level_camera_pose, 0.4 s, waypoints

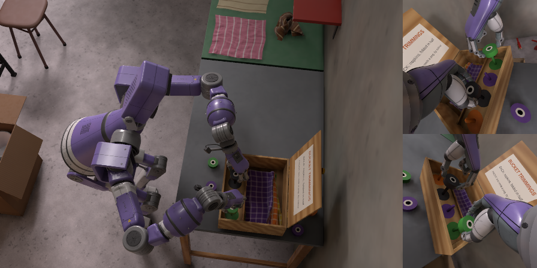R 109 1651 597, 9 99 -14, 84 1 54, 41, tips 16 18 124, 24 74 125, 7 75 125, -11 43 56. L 129 1653 740, 0 100 0, -67 0 74, 41, tips 14 -19 125, 24 -74 126, 6 -74 126, -10 -43 56. Base. Camera 2583, -1 87 49, 100 1 0
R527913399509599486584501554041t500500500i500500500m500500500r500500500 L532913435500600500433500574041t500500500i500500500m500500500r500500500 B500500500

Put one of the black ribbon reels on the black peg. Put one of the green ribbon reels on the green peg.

R528916399509599486585500553026t501515498i499493499m500493498 L533916435500600500433500574026t501486498i499507499m500507499
